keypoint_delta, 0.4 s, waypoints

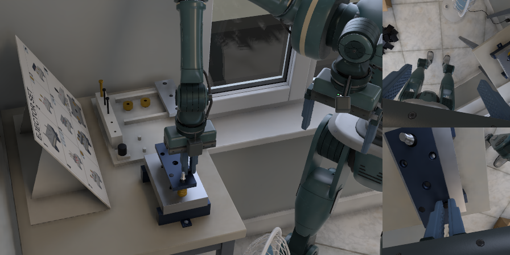R 35 1046 1076, 0 100 -1, 96 0 30, 8. L 304 782 909, 0 100 0, -85 0 53, 110. Base. Camera 1171, 3 65 76, 100 -4 0

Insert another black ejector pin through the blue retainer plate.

R500500500487500496514500504 L500500500
